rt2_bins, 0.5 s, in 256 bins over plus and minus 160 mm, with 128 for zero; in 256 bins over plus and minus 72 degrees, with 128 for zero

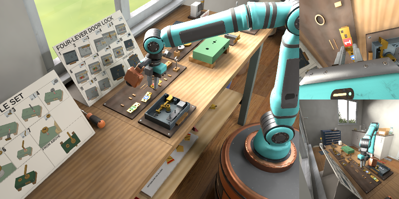R 509 402 901, 4 5 -100, -98 -17 -5, 24. Camera -285 1117 1737, 57 -50 -65, -69 -72 -5

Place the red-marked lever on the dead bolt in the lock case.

0 55 162 148 140 117 128 255
